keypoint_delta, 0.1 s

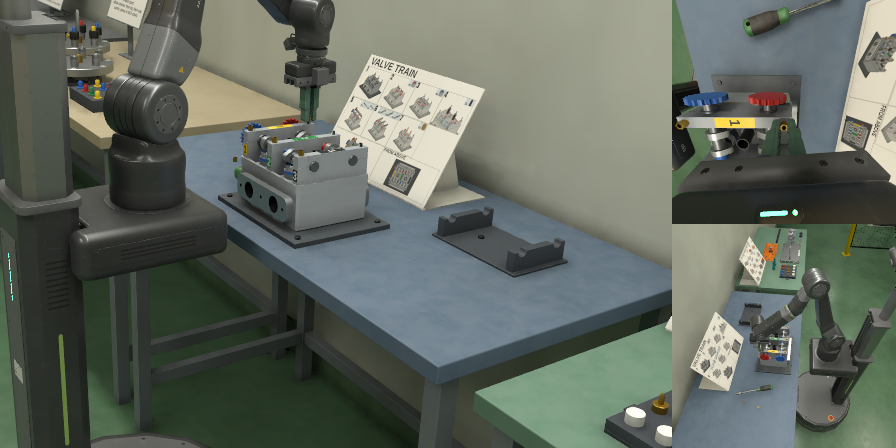R -34 506 1964, -1 100 0, 76 0 64, 9. Base. Camera 695, 2 36 93, 100 -5 0

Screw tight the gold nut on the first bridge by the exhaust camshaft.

R500500499498501515502501487 B500500500
